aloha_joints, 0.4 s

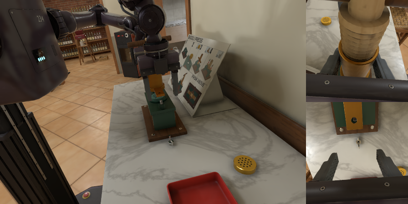R joints 118 20 -116 102 -69 23 72, 466 -61 176, 0 0 -100, 99 13 0, 70. L joints 98 68 -109 120 -26 25 69, 450 69 207, 10 -84 -53, -99 -12 0, 54. Torso joints 712. Base. Camera 452 -557 400, -3 90 -44, 99 -3 -15
[1.710, 1.188, -1.900, 2.091, -0.462, 0.432, 1.196, 0.49, 2.063, 0.349, -2.023, 1.773, -1.206, 0.395, 1.262, 0.64, 0.712, 0.000, 0.000, 0.000]

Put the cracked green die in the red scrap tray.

[1.718, 1.246, -1.898, 2.097, -0.486, 0.472, 1.159, 0.40, 2.063, 0.347, -2.021, 1.775, -1.206, 0.394, 1.267, 0.64, 0.712, 0.000, 0.000, 0.000]
